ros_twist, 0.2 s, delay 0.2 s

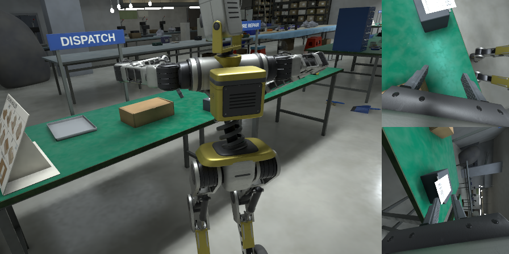R 488 -176 114, 81 47 -34, 30 17 94, 28. L 509 123 153, -1 -42 -91, -100 1 0, 79. Base. Camera -886 307 552, 90 -15 -40, -19 -98 -4

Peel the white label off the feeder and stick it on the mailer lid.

right_twist: {linear: {x: 0.075, y: 0.042, z: -0.036}, angular: {x: 0.00, y: 0.00, z: 0.03}}
right_gripper: {position: 0.028}
left_twist: {linear: {x: 0.000, y: 0.000, z: 0.000}, angular: {x: 0.00, y: 0.00, z: 0.00}}
left_gripper: {position: 0.079}
cmd_vel: {linear: {x: 0.000, y: 0.000}, angular: {z: 0.00}}
